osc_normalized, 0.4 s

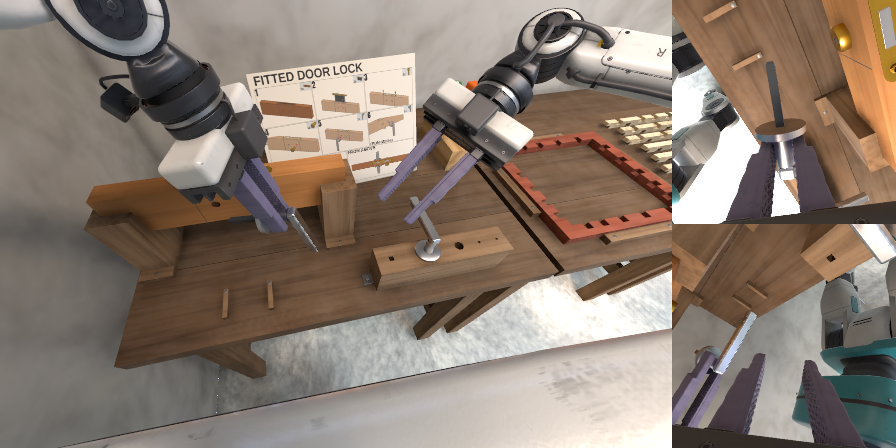R 369 -144 239, -34 71 -61, -81 -55 -19, 40. L 389 32 223, 0 -27 -96, 97 -25 6, 18. Base. Head -10 53. Camera 143 -13 519, 59 -10 -80, -17 -99 0

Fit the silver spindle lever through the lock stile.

[-0.070, -0.215, 0.028, -0.196, -0.251, 0.296, 0.37, -0.009, 0.167, -0.065, 0.076, -0.051, -0.444, 0.99, 0.000, 0.000, 0.000, 0.000, 0.000]
